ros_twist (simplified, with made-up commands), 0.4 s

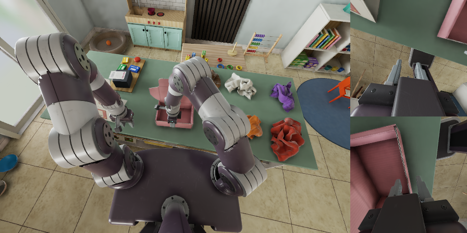R 370 35 86, 0 0 -100, -100 5 0, 41. L 298 271 181, 0 0 -100, 0 -100 0, 38. Base. Head 3 62. Camera 5 5 844, 47 2 -88, 5 -100 0

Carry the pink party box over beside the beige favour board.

right_twist: {linear: {x: -0.001, y: -0.001, z: -0.078}, angular: {x: 0.00, y: 0.00, z: 0.01}}
right_gripper: {position: 0.041}
left_twist: {linear: {x: 0.001, y: 0.000, z: 0.000}, angular: {x: 0.00, y: 0.00, z: 0.00}}
left_gripper: {position: 0.038}
cmd_vel: {linear: {x: 0.000, y: 0.000}, angular: {z: 0.000}}
head: {pan: 0.00, tilt: 0.00}
